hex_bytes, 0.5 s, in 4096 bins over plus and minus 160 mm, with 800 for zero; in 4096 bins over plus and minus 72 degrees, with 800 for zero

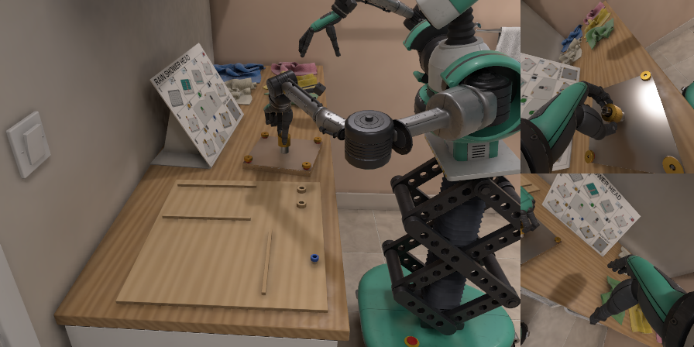R 190 386 1502, 0 100 0, -100 0 10, 96, tips 15 -12 123, 21 106 124, 4 106 125, -13 107 122, -28 104 102. L 55 553 1208, 0 100 -1, 6 -1 -100, 36, tips 14 -22 124, 25 -73 126, 6 -72 125, -10 -43 56, -22 -42 51. Base. Camera 625, -1 49 87, 100 3 0

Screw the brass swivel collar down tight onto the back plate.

80080080080080080000080080080080080080080080080080080080080080080080D7FD7F67FB80456391780080C8007F97F68098027FE80C80381B84D80081683F800800800
